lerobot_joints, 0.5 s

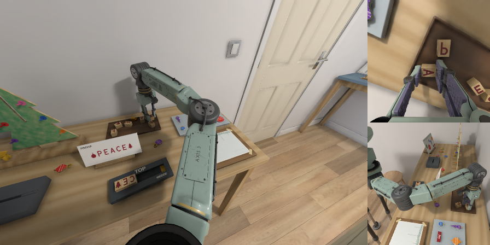R joints 41 103 -84 69 100 -101 5, 836 -63 34, 0 0 -100, -42 91 0, 31. Torso joints 524. Base. Camera 236 -31 445, 73 -28 -63, -36 -93 0
{"j1.pos": 41.3, "j2.pos": 103.1, "j3.pos": -83.6, "j4.pos": 68.9, "j5.pos": 100.0, "j6.pos": -100.7, "j7.pos": 4.6, "grip.pos": 26, "t1.pos": 524.2, "forward.pos": 0.0, "left.pos": 0.0, "turn_left.pos": 0.0}

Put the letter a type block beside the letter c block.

{"j1.pos": 40.2, "j2.pos": 106.1, "j3.pos": -82.9, "j4.pos": 65.7, "j5.pos": 102.0, "j6.pos": -103.0, "j7.pos": 3.3, "grip.pos": 22, "t1.pos": 525.0, "forward.pos": -0.2, "left.pos": -0.1, "turn_left.pos": 0.0}
